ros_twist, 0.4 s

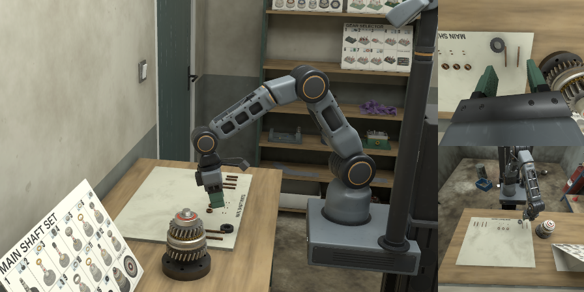R 457 156 139, -22 -3 -97, -18 98 1, 56. Base. Camera 269 1510 793, 13 -93 -34, -99 -15 2

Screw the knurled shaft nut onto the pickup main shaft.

twist: {linear: {x: -0.049, y: -0.081, z: -0.109}, angular: {x: 0.21, y: -0.41, z: 1.19}}
gripper: {position: 0.056}
cmd_vel: {linear: {x: 0.000, y: 0.000}, angular: {z: 0.000}}
